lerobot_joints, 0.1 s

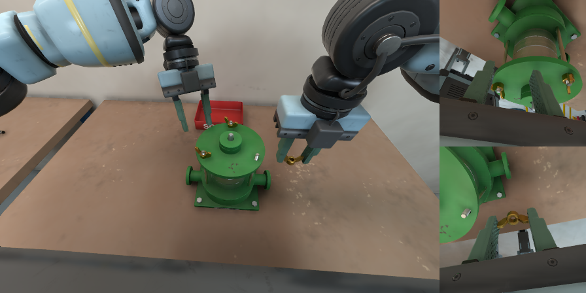R joints 144 37 -98 121 -67 87 -99, 390 -129 226, 0 0 -100, 0 -100 0, 39. L joints 130 24 -93 82 126 -96 87, 480 78 221, -37 -17 -91, 44 -90 -1, 48. Torso joints 403. Base. Camera 192 4 483, 64 4 -77, 6 -100 0
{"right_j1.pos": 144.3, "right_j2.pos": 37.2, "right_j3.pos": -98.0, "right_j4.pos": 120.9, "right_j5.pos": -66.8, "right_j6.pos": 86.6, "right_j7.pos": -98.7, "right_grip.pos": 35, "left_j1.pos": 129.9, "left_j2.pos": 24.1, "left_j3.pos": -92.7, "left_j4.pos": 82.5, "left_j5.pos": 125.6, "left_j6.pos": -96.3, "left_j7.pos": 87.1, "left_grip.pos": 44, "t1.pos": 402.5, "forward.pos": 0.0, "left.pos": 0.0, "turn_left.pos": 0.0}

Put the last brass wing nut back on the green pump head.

{"right_j1.pos": 144.6, "right_j2.pos": 30.6, "right_j3.pos": -96.2, "right_j4.pos": 114.3, "right_j5.pos": -65.1, "right_j6.pos": 87.7, "right_j7.pos": -98.2, "right_grip.pos": 22, "left_j1.pos": 127.5, "left_j2.pos": 25.3, "left_j3.pos": -92.6, "left_j4.pos": 79.0, "left_j5.pos": 127.3, "left_j6.pos": -94.2, "left_j7.pos": 90.5, "left_grip.pos": 44, "t1.pos": 402.5, "forward.pos": -0.1, "left.pos": 0.0, "turn_left.pos": 0.0}
